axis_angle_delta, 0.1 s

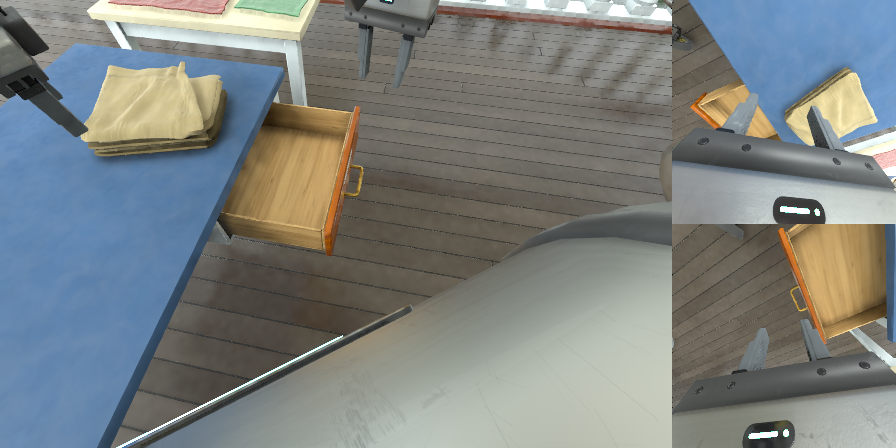R 457 -274 1053, 1 0 -100, 77 64 0, 46. L 573 177 1053, 14 -1 -99, 94 32 13, 70. Base. Head -25 60. Camera 99 -28 1322, 46 -21 -86, -42 -91 0

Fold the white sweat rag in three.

right position: 0.1 0.0 -0.1; rotation: 0.02 1.00 -0.05 0.2
left position: 0.1 0.0 -0.1; rotation: 0.01 1.00 0.04 0.2
base: 0.1 0.0 0.8
head: 0.1 -0.1
